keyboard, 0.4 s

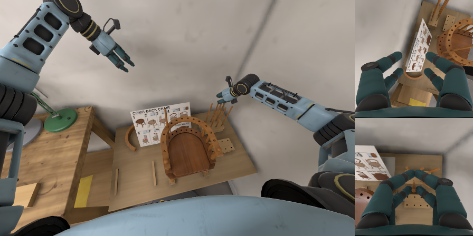R 266 515 505, -13 88 47, 96 0 26, 0, tips 19 -4 131, 19 8 131, -19 11 131, -19 -11 131. L -222 280 493, 42 88 23, 49 0 -87, 42, tips 18 29 131, 19 -29 131, -19 -29 131, -19 29 131. Base. Head -8 54. Camera 895, 0 81 58, 100 0 0

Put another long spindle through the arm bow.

R> a10 r84 s1 q2
